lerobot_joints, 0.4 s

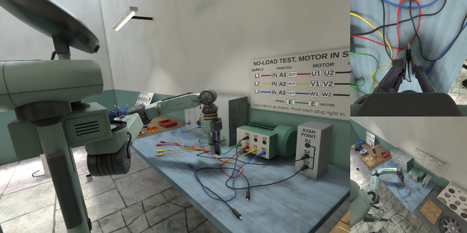R joints -60 98 75 110 -105 -97 28, 677 7 83, 1 -10 -99, -99 -14 0, 11. Torso joints 593. Base. Camera 142 -587 437, 49 84 -23, 85 -51 -8
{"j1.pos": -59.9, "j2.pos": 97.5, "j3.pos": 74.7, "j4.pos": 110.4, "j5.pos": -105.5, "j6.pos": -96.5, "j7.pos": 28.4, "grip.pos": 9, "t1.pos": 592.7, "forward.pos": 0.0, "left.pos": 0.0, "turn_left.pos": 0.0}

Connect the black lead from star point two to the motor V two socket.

{"j1.pos": -53.0, "j2.pos": 103.4, "j3.pos": 76.4, "j4.pos": 104.7, "j5.pos": -106.7, "j6.pos": -93.2, "j7.pos": 0.8, "grip.pos": 0, "t1.pos": 593.7, "forward.pos": 0.0, "left.pos": 0.0, "turn_left.pos": 0.0}
